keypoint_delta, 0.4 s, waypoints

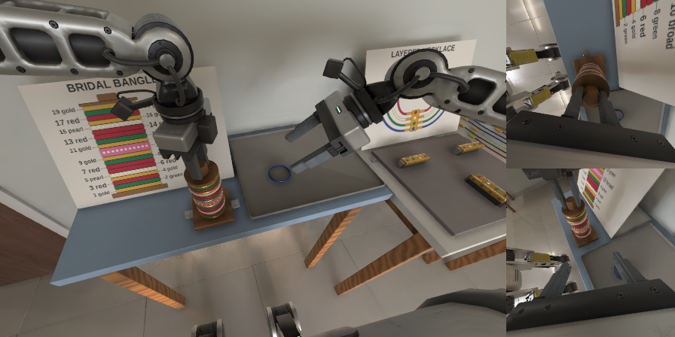R 84 266 286, -71 71 0, 0 0 100, 79. L -107 284 258, 0 100 0, 17 0 99, 28. Base. Head -11 48. Camera 453, 0 75 67, 100 0 0

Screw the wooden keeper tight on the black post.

R500500500499501500500501500 L500500500522500470478500530 B500500500
